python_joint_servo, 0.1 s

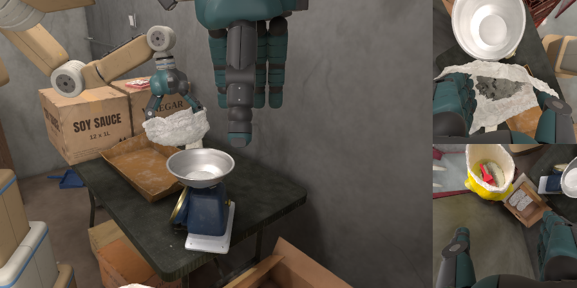R joints 73 28 40 17 -112 -80, 714 -360 1261, 5 -8 -100, 23 97 -7, 156, tips 0 -96 181, 43 93 184, 14 93 184, -14 93 184, -43 93 184. L joints 33 5 88 13 -111 22, 581 165 1036, 12 -12 -99, -98 -16 -10, 137, tips 0 80 184, 43 -83 185, 14 -83 185, -14 -83 185, -43 -83 185. Torso joints 709. Camera 642 -774 1392, 7 91 -41, 100 -7 1
right.servo_j([1.278, 0.486, 0.705, 0.303, -1.953, -1.388])
right.gripper.move(0.156)
right.move_thumb(0.000, -0.096, 0.181)
right.move_index(0.043, 0.093, 0.184)
right.move_middle(0.014, 0.093, 0.184)
right.move_ring(-0.014, 0.093, 0.184)
right.move_little(-0.043, 0.093, 0.184)
left.servo_j([0.569, 0.080, 1.538, 0.234, -1.929, 0.385])
left.gripper.move(0.137)
left.move_thumb(0.000, 0.080, 0.184)
left.move_index(0.043, -0.083, 0.185)
left.move_middle(0.014, -0.083, 0.185)
left.move_ring(-0.014, -0.083, 0.185)
left.move_little(-0.043, -0.083, 0.185)
torso.move(0.709)

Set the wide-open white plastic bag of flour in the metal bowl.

right.servo_j([1.278, 0.486, 0.702, 0.304, -1.953, -1.389])
left.servo_j([0.677, 0.017, 1.431, 0.206, -1.931, 0.455])
left.gripper.move(0.138)
left.move_thumb(0.000, 0.081, 0.183)
left.move_index(0.043, -0.083, 0.184)
left.move_middle(0.014, -0.084, 0.184)
left.move_ring(-0.014, -0.084, 0.184)
left.move_little(-0.043, -0.083, 0.184)
